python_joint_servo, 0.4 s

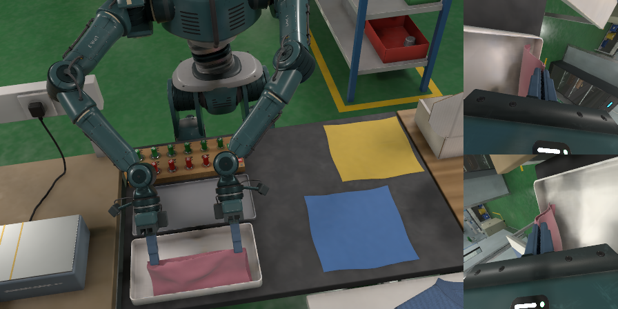R joints 82 35 -118 76 -145 35 -5, 656 -236 98, 70 0 -71, -71 1 -70, 3. L joints 82 -7 -126 51 -130 44 2, 660 -29 101, 71 -1 -70, 70 -2 71, 3. Torso joints 499. Base. Camera 1313 -58 1097, -70 4 -72, 13 99 -7
right.servo_j([1.439, 0.605, -2.066, 1.333, -2.536, 0.612, -0.081])
right.gripper.move(0.003)
left.servo_j([1.431, -0.120, -2.192, 0.893, -2.262, 0.773, 0.035])
left.gripper.move(0.003)
torso.move(0.499)
base.move(0.000, 0.000, 0.000)

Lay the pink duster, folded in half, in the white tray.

right.servo_j([1.436, 0.620, -2.088, 1.377, -2.498, 0.629, -0.094])
right.gripper.move(0.000)
left.servo_j([1.423, -0.106, -2.185, 0.944, -2.226, 0.799, 0.021])
left.gripper.move(0.000)
